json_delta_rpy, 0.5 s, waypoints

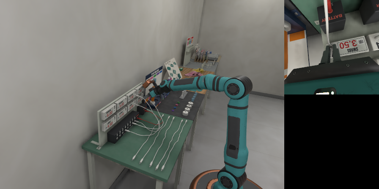R 735 -419 145, 77 -17 -62, 22 98 0, 9. Base. Camera 470 1011 795, 18 -90 -39, -97 -22 5

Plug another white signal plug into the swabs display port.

{"arm": {"position": {"x": -2.5, "y": 0.7, "z": -0.4}, "rotation": {"roll": -0.2, "pitch": -1.1, "yaw": -0.1}, "grip": 0.00}, "base": {"forward": 0.7, "left": -0.3, "turn_left": 0.0}}
